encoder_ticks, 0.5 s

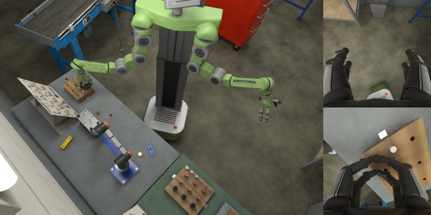R joints 67 11 30 69 126 140 119, 261 -629 77, -1 0 -100, 50 -87 0, 12, tips 19 -15 146, 18 13 146, -18 4 144, -18 -7 144. L joints 70 -7 80 49 36 -112 121, 269 718 261, 17 47 -87, 91 -42 -5, 126, tips 18 74 147, 18 -74 147, -18 -74 147, -18 74 147. Torso joints 748. Base. Camera 1137 137 1505, -50 -9 -86, -23 97 4
2812,2168,2385,2831,3477,3642,3397,12,19,-15,146,18,13,146,-18,4,144,-18,-7,144,2845,1964,2953,2611,2461,776,3424,126,18,74,147,18,-74,147,-18,-74,147,-18,74,147,748,0,0,2048

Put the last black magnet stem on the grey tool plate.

2801,2131,2591,2749,3299,3858,3212,0,19,3,138,18,-13,133,-18,-15,134,-18,12,134,2845,1964,2953,2611,2461,776,3424,126,18,74,147,18,-74,147,-18,-74,147,-18,74,147,748,0,0,2048
